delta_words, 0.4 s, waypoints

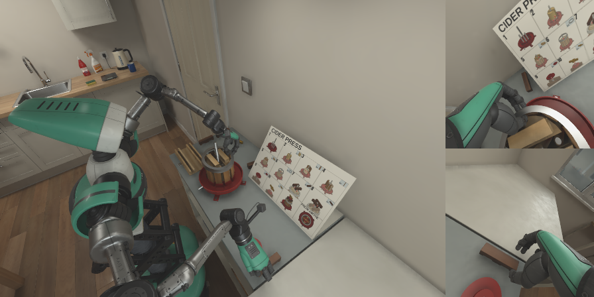R 44 768 276, 7 100 4, 51 0 -86, 44, tips 15 17 124, 24 76 125, 6 77 125, -10 40 66, -21 39 59. L -37 661 758, -16 98 -11, -83 -19 -52, 11, tips 15 -31 124, 24 -57 125, 6 -57 124, -11 -43 56, -22 -41 51. Base. Camera 831, -7 64 76, 99 11 0

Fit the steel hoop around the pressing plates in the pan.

R right 0 close 1t500500500m500499500r500500500l500500500 L right 1 down 2 tipnear 1 close 11t500490497i499505499m499505498r500500500l500500500 B500500500
